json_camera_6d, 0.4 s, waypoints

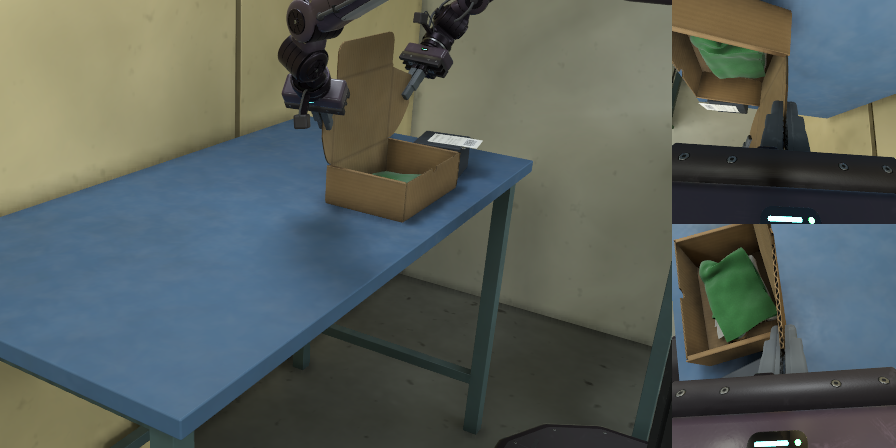R 155 -295 1801, -53 82 -23, -73 -30 62, 2. L -20 -193 1521, 17 41 90, -95 -16 25, 2. Base. Camera 560, 5 -93 -37
{"right": {"position": [0.155, -0.295, 1.801], "rotation": [-0.439, -0.495, -0.750, -0.727, -0.295, 0.620], "gripper": 0.002}, "left": {"position": [-0.020, -0.193, 1.521], "rotation": [-0.248, 0.899, -0.362, -0.954, -0.162, 0.251], "gripper": 0.002}, "base": [0.000, 0.000, 0.000]}

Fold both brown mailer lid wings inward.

{"right": {"position": [0.166, -0.291, 1.790], "rotation": [-0.564, -0.576, -0.592, -0.478, -0.356, 0.803], "gripper": 0.000}, "left": {"position": [-0.003, -0.192, 1.517], "rotation": [-0.035, 0.927, -0.372, -0.998, -0.051, -0.033], "gripper": 0.000}, "base": [0.000, 0.000, 0.000]}
